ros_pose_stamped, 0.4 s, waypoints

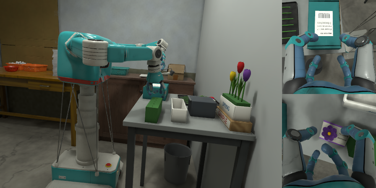R 474 -300 847, 16 20 -97, -58 -77 -25, 17, tips 0 -40 123, 40 0 123, 0 -9 101, -39 0 123. L 483 95 972, -11 -67 -74, -78 -40 48, 60, tips 0 36 124, 37 0 123, 0 -37 123, -36 0 123. Base. Camera 444 -1220 1043, -5 98 -21, 100 7 6
right_pose: {position: {x: 0.4742, y: -0.3000, z: 0.8469}, orientation: {x: -0.940, y: 0.315, z: -0.045, w: 0.119}}
right_gripper: {position: 0.0171}
right_thumb: {thumb_x: 0.0000, thumb_y: -0.0396, thumb_z: 0.1229}
right_index: {index_x: 0.0395, index_y: 0.0000, index_z: 0.1231}
right_middle: {middle_x: 0.0000, middle_y: -0.0090, middle_z: 0.1013}
right_ring: {ring_x: -0.0395, ring_y: 0.0000, ring_z: 0.1233}
left_pose: {position: {x: 0.4830, y: 0.0953, z: 0.9722}, orientation: {x: 0.829, y: -0.426, z: 0.111, w: 0.344}}
left_gripper: {position: 0.0596}
left_thumb: {thumb_x: 0.0000, thumb_y: 0.0363, thumb_z: 0.1235}
left_index: {index_x: 0.0368, index_y: 0.0000, index_z: 0.1232}
left_middle: {middle_x: 0.0000, middle_y: -0.0366, middle_z: 0.1233}
left_ring: {ring_x: -0.0364, ring_y: 0.0000, ring_z: 0.1233}
base: {forward: 0.0000, left: 0.0000, turn_left: 0.000}

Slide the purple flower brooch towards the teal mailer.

right_pose: {position: {x: 0.4737, y: -0.2976, z: 0.8346}, orientation: {x: -0.940, y: 0.315, z: -0.045, w: 0.119}}
right_gripper: {position: 0.0077}
right_thumb: {thumb_x: 0.0000, thumb_y: -0.0397, thumb_z: 0.1229}
right_index: {index_x: 0.0399, index_y: 0.0000, index_z: 0.1231}
right_middle: {middle_x: 0.0000, middle_y: -0.0184, middle_z: 0.0856}
right_ring: {ring_x: -0.0398, ring_y: 0.0000, ring_z: 0.1234}
left_thumb: {thumb_x: 0.0000, thumb_y: 0.0364, thumb_z: 0.1235}
left_index: {index_x: 0.0369, index_y: 0.0000, index_z: 0.1231}
left_middle: {middle_x: 0.0000, middle_y: -0.0367, middle_z: 0.1233}
left_ring: {ring_x: -0.0365, ring_y: 0.0000, ring_z: 0.1233}
base: {forward: 0.0001, left: 0.0000, turn_left: 0.000}
